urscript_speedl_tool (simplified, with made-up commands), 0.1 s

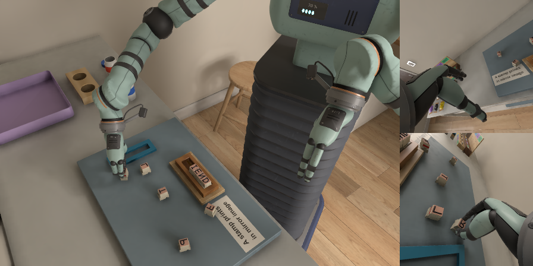R -214 678 523, 0 100 0, 3 0 -100, 12, tips 13 21 105, 13 55 106, 5 36 62. L 219 474 395, 0 100 0, 53 0 85, 81, tips 13 10 103, 18 -89 104, 3 -90 105. Base. Camera 735, 0 71 70, 100 0 0

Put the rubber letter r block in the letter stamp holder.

right: speedl(in_tool([0.006, -0.002, 0.017, 0.00, 0.00, 0.00]), a=5)
right: rq_move(255)
right: set_thumb([0.001, 0.013, 0.000])
right: set_index([0.010, -0.015, 0.001])
right: set_middle([0.000, 0.000, 0.000])
left: speedl(in_tool([0.000, 0.000, 0.000, 0.00, 0.00, 0.00]), a=5)
left: rq_move(0)
left: set_thumb([0.000, 0.000, 0.000])
left: set_index([0.000, 0.000, 0.000])
left: set_middle([0.000, 0.000, 0.000])
set_base([0.000, 0.000, 0.00])
